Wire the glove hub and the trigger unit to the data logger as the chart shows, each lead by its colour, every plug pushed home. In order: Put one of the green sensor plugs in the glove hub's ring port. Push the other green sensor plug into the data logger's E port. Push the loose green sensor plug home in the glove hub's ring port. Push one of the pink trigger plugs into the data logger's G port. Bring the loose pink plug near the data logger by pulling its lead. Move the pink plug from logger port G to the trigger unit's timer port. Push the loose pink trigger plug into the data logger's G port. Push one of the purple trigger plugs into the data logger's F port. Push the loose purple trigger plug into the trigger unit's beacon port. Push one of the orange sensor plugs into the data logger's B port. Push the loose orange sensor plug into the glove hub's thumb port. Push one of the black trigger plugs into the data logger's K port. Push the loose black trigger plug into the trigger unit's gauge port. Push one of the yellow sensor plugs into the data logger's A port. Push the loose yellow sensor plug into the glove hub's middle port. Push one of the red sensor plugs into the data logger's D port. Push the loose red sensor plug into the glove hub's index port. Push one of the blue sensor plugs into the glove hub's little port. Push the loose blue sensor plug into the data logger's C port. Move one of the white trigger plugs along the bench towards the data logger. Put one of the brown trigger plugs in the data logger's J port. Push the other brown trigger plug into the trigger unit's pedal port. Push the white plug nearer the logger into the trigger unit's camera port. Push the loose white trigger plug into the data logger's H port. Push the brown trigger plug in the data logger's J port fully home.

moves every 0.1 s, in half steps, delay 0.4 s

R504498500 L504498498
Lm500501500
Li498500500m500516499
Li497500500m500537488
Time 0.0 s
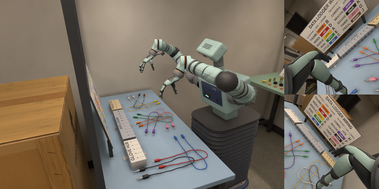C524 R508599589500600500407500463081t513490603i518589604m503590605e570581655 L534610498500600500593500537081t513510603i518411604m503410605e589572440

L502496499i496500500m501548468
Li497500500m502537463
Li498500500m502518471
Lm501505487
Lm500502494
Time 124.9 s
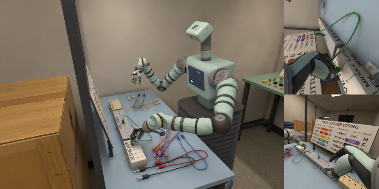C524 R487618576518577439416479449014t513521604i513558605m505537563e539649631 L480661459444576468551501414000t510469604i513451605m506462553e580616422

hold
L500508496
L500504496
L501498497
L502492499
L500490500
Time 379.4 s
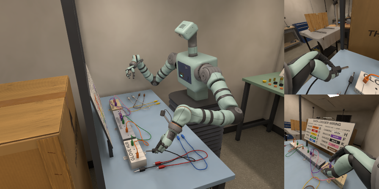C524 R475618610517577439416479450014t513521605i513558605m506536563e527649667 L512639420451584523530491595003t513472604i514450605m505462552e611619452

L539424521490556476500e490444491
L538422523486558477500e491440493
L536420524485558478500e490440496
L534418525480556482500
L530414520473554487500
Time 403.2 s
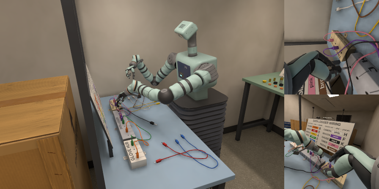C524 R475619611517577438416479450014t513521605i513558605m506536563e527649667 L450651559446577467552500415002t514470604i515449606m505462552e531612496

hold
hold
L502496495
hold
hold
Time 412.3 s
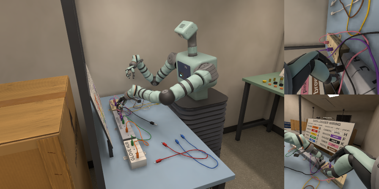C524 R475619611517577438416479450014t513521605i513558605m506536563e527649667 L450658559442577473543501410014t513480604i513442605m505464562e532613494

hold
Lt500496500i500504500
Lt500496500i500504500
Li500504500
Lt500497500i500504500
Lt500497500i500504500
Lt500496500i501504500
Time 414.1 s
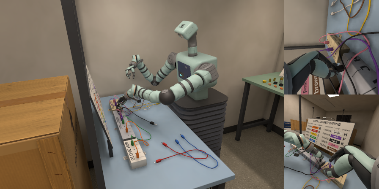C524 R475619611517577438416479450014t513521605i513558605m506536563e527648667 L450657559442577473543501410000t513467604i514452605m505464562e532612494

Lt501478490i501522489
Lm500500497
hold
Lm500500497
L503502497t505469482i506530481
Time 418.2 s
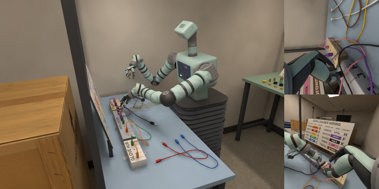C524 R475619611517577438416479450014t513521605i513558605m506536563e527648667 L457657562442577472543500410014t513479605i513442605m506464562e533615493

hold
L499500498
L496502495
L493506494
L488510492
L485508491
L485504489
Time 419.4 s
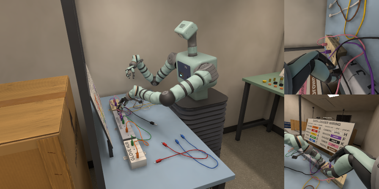C524 R475619611517577438416479450014t513521605i513558605m506536563e527648667 L452660560442577472543500410014t513479605i513442605m506464562e532615495

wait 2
Lt500493500i500506500
hold
Li500506500
L502496499t500494500i501506500
Lt500496500i501506500
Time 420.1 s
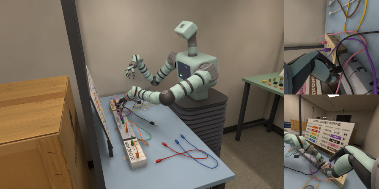C524 R475619611517577438416479450014t513521605i513558605m506536563e527648667 L450660559442577472543500410014t513479605i513442605m506464562e532614495

Lt500498499i500502499
Lt501489496i502510496m500500499
Lt502480492i503518492m500500497
Lt503475489i505523489
Lm500500497
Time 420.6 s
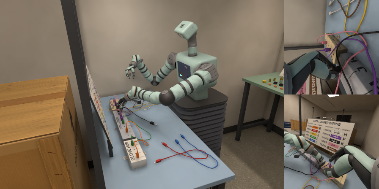C524 R475619611517577438416479450014t513521605i513558605m506536563e527648667 L450660559442577472543500410005t513473605i513449606m506464562e532614495

Lm500500497
hold
Lm500500497
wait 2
L504500498t504469484i507531483m500500498
L503506497t504467482i507532481m500500498
L503510497t505466481i508533480
L504516494i507533480m500499498
L502520495
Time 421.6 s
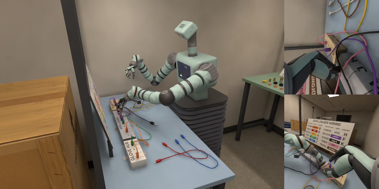C524 R475619611517577438416479450014t513521605i513558605m506536563e527648667 L450660559442577472543500410002t513471604i513450605m506464556e532614495

L502520495
L502520495
hold
hold
hold
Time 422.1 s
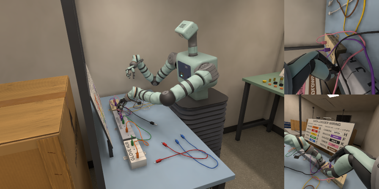C524 R475618611517577438416479450014t513521605i513558605m506536563e527649667 L450661559441576472543500410001t510470604i513449605m506463553e532615495

hold
hold
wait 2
L500514496t507473487i506529485
L500512496t503489496i502512496
L501508497t500501500i500499500
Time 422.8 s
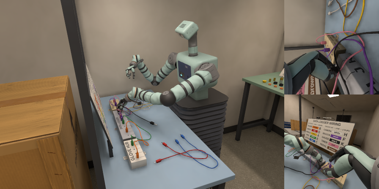C524 R475618611517577438416479450014t513521605i513558605m506536563e527649667 L450662559441576473543501410001t508469603i513449605m506462553e533616495

L501504497t500501500i500499500
L502500499t501502500i500499500
L504494498t501502500i500499500
L506490500500504500500t501506500i500495500m500500501
L504488498500506500500t503508500i500494499m500501504
L501486497500510500500t503506501i500496500m500500505
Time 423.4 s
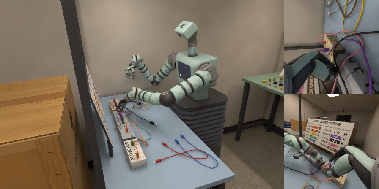C524 R474619611517577438416479450014t513521605i513558605m506536563e527649667 L450662559442577472543500410005t508472604i513447606m506462553e532616495

L501484497500512500500t503503501i500499500m500500505
L501484497500510500500m499500505
L502488499500508500500m499500505
Lt501500500m500500502
Lm500500502
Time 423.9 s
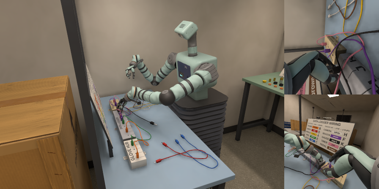C524 R475618611517577438416479450014t513521605i513558605m506536563e527648667 L450660559440577476537500407015t511479604i513441605m506463557e532612494

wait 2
Lt500495500i500505500
hold
Li500505500
Lt500495500i500506500
Lt500496500i500506500
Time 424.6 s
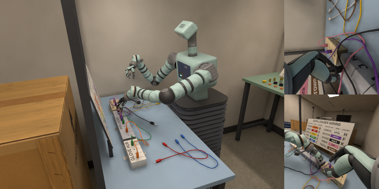C524 R475619611517577438416479450014t513521605i513558605m506536563e527648667 L450659559440577478533499406013t512479604i513442605m505463562e532611493

Lt500496500i500506500
Lt501496499i501506498
Lt502487495i503514494m500500498
Lt503478491i504522490m500500497
Lt503476490i505523489
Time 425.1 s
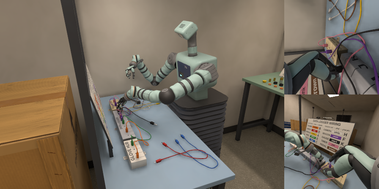C524 R475619611517577438416479450014t513521605i513558605m506536563e527648667 L450659559440577478533499406005t512473605i513449606m505463562e532611493

L504496498i504523489m500500497
Lt502480492i503520491m500500497
Lt502488496i502514495
Lt502491497i502511496m500500497
hold
Lt502490497m500500498
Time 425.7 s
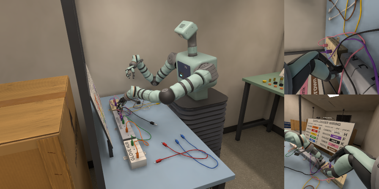C524 R475619611517577438416479450014t513521605i513558605m506536563e527648667 L450658559440577478533499406002t512471604i513450605m505463559e532611493

Lm500500498
L504500498t502485495i502516494
L503504497t502484494i502517493m500499498
L503508497t502482493i503519492
L502514495t504478491i505522490
L502518495t505475489i505525487
L502520495t506473487i503529484
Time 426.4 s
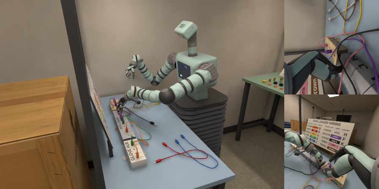C524 R475618611517577438416479450014t513521605i513558605m506536563e527648667 L450659559439577478533500406003t512472604i513450605m505463554e532611493

Lt508470485i507531482
L500518494t508467482i508534479
hold
hold
hold
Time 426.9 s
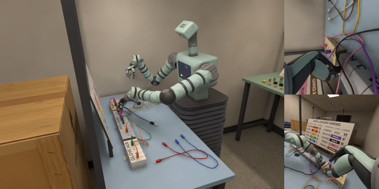C524 R475618611517577438416479450014t513521605i513558605m506536563e527649667 L450660559439576479533500406002t510470603i513450605m505462553e532612493

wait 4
L500512496
L500508496
L501500497
L503494497
L504490498
L504488498
hold
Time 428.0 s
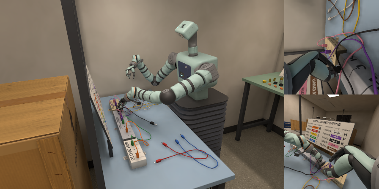C524 R475619611517577438416479450014t513521605i513558605m506536563e527649667 L450660559439576478533500406002t510470603i513450605m505462553e532612493

hold
hold
Lt507472486i507531482
Lt506473486
Lt506472485
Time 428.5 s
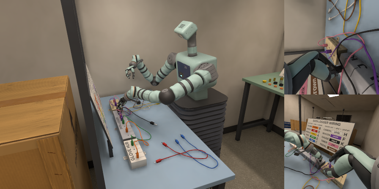C524 R475619611517577438416479450014t513521605i513558605m506536563e527648667 L450659559440577478533499406002t511470603i513450605m505462553e532611493

Lt505472484i506529482
Lt504472484i507531481
Li507532480
Lt504471483i507532479
Lt504471484
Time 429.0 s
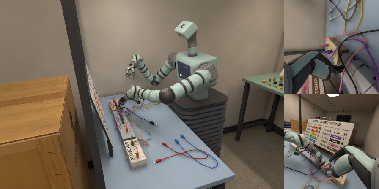C524 R475618611517577438416479450014t513521605i513558605m506536563e527648667 L450658559439577478533500406000t513465603i514453605m505462553e532611493

Lt502480490i505524487m500500502
Lt500499499i501505497m500501504
Lt499512501i499490500m500502507
Lt499515502i499488500m500501507
Lt499516502i499486501
Lt500509501i499489501m500499503
L504496500t500502500i500497500m500500502
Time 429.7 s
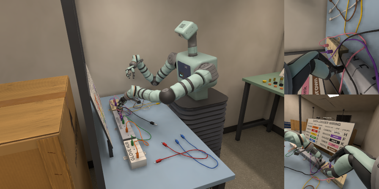C524 R475618611517577438416479450014t513521605i513558605m506536563e527648667 L450658559439576478533500406000t514466603i514453605m505463555e532611493

Li500501500
Li500503500
Lt500499500
L502496499
hold
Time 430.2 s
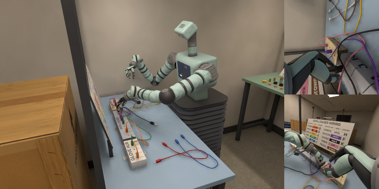C524 R475619611517577438416479450014t513521605i513558605m506536563e527648667 L450658559440577478533499406017t513481604i513439605m505463562e532611493

L502500499
L502504499
L502508499
L501510497
L501508497
L504504498
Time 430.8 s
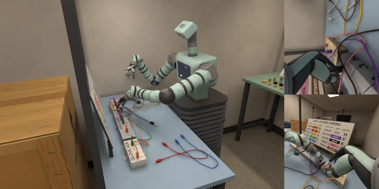C524 R475619611517577438416479450014t513521605i513558605m506536563e527648667 L450659559440577478533499406014t513479604i513442605m505464563e532611493

L504502500
hold
L502496499
hold
Lt500498500i500503500
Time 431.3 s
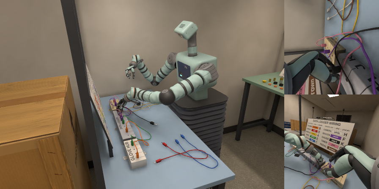C524 R475619611517577438416479450014t513521605i513558605m506536563e527648667 L450661559440577478533499406014t512479604i513442605m505464563e532612493

Lt500495500i500505500
Li500505500
Lt500496500i500505500
Lt500496500i500505500
Lt500496500i501505500
Lt500496500i500501500
Lt500496499i501506498
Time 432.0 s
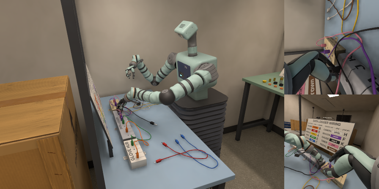C524 R475619611517577438416479450014t513521605i513558605m506536563e527648667 L450661559440577478533499406008t513475604i513446605m506464563e532612494

Lt501487496i502514495m500500498
Lt502479491i504523490m500500497
Lt503477490i505524489
Lt503477490i505524489m500500497
Lm500500497
hold
Lm500500497
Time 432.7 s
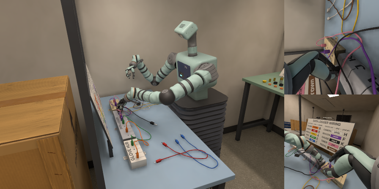C524 R475619611517577438416479450014t513521605i513558605m506536563e527648667 L450661559440577478533499406002t513471604i513450605m506464560e532612494

hold
hold
L504494498t504470485i507530483m500500498
L504492498t504469484i507532482m500500498
L504490498t504469483i507532481m500500498
L504488498m500499498
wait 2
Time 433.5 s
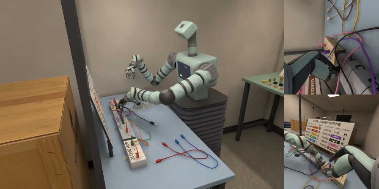C524 R475619611517577438416479450014t513521605i513558605m506536563e527649667 L450661559440577478533499406002t513471604i513450605m506463555e532612493

hold
L504490500
hold
hold
hold
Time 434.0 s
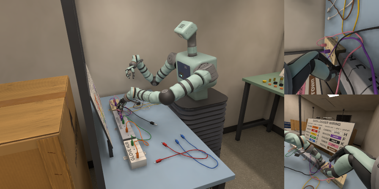C524 R475619611517577438416479450014t513521605i513558605m506536563e527648667 L450661559440577478533499406002t515471604i513450605m506462553e532612493

Lt500483494i503518493
Lt500499500i500501500
Lt500501500i500499500
Lt500501500i500499500
Lt500501499i500498499
Lt500502499i500498499
Lt499508499i500492499m500501503
Lt498507500
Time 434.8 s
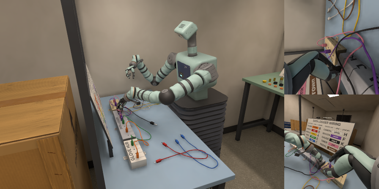C524 R475618611517577438416479450014t513521605i513558605m506536563e527648667 L450660559440577478533500406006t515473605i513448606m506462553e532612493

Li499495501m500501507
Lm500501506
Lm500500505
hold
L501496497i500500499m499500502
